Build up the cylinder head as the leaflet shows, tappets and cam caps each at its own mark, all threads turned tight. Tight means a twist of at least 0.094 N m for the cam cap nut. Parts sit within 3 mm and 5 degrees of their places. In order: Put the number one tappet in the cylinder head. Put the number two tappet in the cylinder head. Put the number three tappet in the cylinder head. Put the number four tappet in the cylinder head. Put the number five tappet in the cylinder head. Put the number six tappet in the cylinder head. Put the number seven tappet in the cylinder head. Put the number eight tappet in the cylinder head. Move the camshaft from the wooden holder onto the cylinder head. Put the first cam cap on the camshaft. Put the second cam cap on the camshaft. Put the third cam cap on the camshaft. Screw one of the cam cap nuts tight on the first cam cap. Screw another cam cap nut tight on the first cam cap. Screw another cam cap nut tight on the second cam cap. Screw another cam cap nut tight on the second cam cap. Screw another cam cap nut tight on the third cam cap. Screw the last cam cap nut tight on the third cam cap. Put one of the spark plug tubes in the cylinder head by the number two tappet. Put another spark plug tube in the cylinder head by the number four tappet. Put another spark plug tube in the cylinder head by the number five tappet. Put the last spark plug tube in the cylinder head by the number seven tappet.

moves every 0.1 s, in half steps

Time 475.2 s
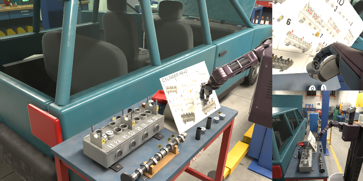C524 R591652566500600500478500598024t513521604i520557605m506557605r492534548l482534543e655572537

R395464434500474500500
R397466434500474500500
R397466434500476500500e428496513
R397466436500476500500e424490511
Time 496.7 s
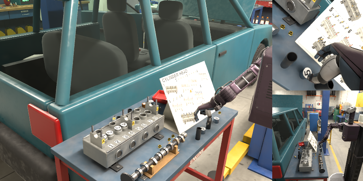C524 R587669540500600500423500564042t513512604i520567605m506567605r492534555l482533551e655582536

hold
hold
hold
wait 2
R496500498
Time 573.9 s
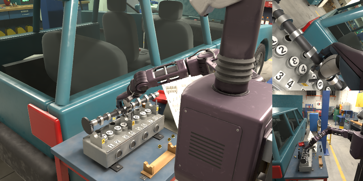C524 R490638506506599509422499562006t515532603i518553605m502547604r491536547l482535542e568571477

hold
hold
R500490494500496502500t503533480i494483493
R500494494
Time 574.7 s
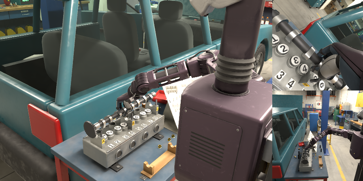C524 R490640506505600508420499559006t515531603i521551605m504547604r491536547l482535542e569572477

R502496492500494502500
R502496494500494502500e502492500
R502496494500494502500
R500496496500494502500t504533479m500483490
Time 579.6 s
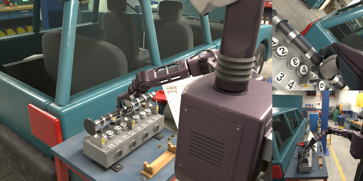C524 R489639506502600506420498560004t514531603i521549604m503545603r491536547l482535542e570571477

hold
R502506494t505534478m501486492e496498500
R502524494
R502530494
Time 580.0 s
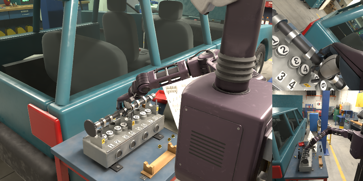C524 R490641506502600506420498560004t515531603i521549604m503545603r491536547l482535542e569572477

R500518496
R500508496t504533479
R500506494
R500506494
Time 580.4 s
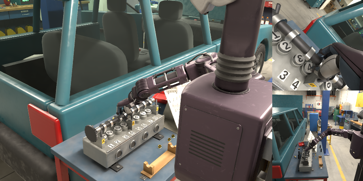C524 R490647506502600506420498560004t515531603i522549604m504545603r491536547l482535542e567574477

R502506496
R502500496
hold
hold
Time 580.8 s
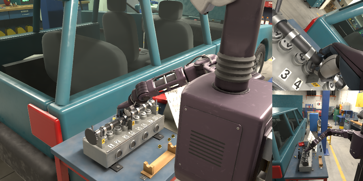C524 R490650506502600506420498560004t515531603i522549604m504545603r491536547l482535542e567576476

hold
R500496494t501519492i497491497m501492496
R500498494t501500500i500499500m500499500
R500498494t500498500i500502500m500502500
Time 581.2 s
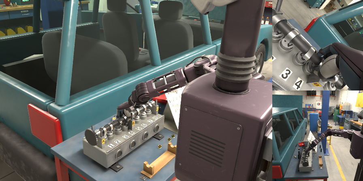C524 R490651506502600506420498560006t515529603i522550605m504546603r491536547l482535542e566577476

Rt499497500i500503500m499504500
R502492494t499491500i501509500m500511500r500500501l500500501
Rt498483500i500516499m501519499r500498505l500498504
Ri497517499m501520499r500499504l500499503
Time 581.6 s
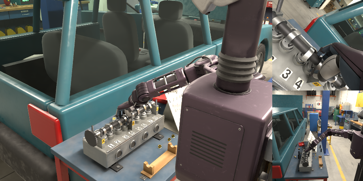C524 R490651506502600506420498561025t514520604i523560605m503555604r491535548l482534544e567576476

Rt499492500i496515499m502520499r500498504l501498503
Rt499498501i497503501m502519501r500500504l501500504
Ri499496501m503515501
Ri500494501m501498502
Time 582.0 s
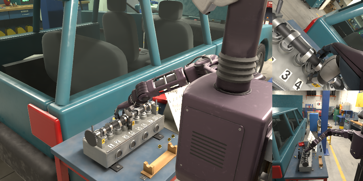C524 R489650506502600506420498560050t513511604i520571605m506576604r491534554l482533549e566576476

Rm500491501r500500502
Rl500500501
hold
hold
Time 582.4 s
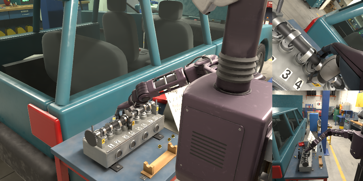C524 R490650506502600506420498560043t513512605i520567605m506567605r491534555l482533550e566576476

hold
R500500498
R500502500
hold
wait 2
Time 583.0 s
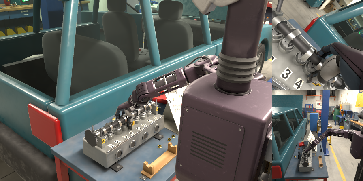C524 R490651506502600506420498560043t513512605i520567605m506567605r491534555l482533550e566577476

R498486498
R496472498
R496460496
R492458490500500502500
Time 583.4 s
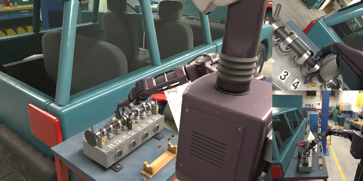C524 R489646506502600506420498560043t513512605i520567605m506567605r491534555l482533550e567575477

R475462466504502512500
R457472441508504522500
R453490435510506526500e494522498
R459508449508506522500e488528496
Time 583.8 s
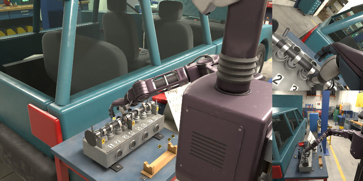C524 R482642497489599511423485562043t513512605i520567605m506567605r491534555l482533550e568576476

R474524472
R484528490
R494526500500500502500
R496518500
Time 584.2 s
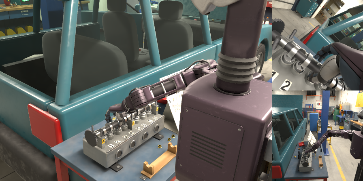C524 R479647495486598512425482563043t513512605i520567605m506567605r491534555l482533550e565580476

R500508498
hold
hold
R500500498
hold
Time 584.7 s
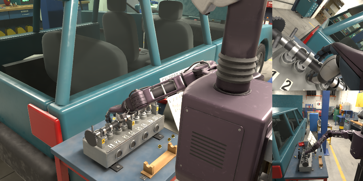C524 R479648495485598512425481563043t513512605i520567605m506567605r491534555l482533550e565581475

Rt500504500i500495500m500495501
R500498498502500500500
Rt500504500i500495500m500495500
R502498496t500505500i500495500m500494500
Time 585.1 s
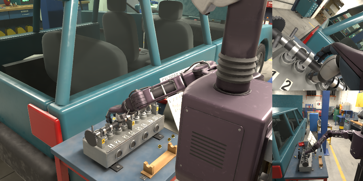C524 R479648495485598512425481563034t513515605i520562605m506562605r491534555l482533550e565582475

Ri500495500m500494500
Rt500505500i500495500m500495500
Rt500505500i500494500m500494500
Rt500505500i500494500m500494500
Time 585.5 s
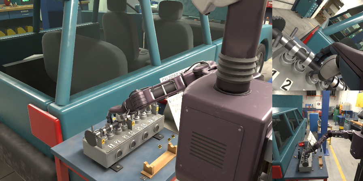C524 R479648495485598512425481563022t513521605i520555606m506555606r491534555l482533550e565582475

Rt500505500i500494500m500494500
Rt500505500i500499500m500499500
R500500498496500496500t500502499i500498499m500498499
R500500498490500488500t500507498i499495499m499495498r500500499
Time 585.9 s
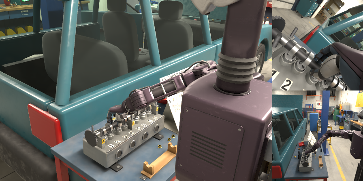C524 R479648495487599511424483563018t513524605i520554606m506554606r491534555l482533550e565581475

R498498500486500482500t501511496i499491497m499491496r500500497l500500498
R496498500484500480500t501515495i498490497m499490496
R498498500482500480500l501500498
R498498500482500478500m500492497r500500498l501501498
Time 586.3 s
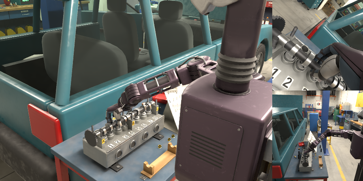C524 R478648495500600500423500564016t513524604i519552605m505552605r492534553l482533548e560577476

R498498500482500478500r500500498
R498498500482500478500r500500498l500500498
R498498498486500484500
Rr500500498l500500498
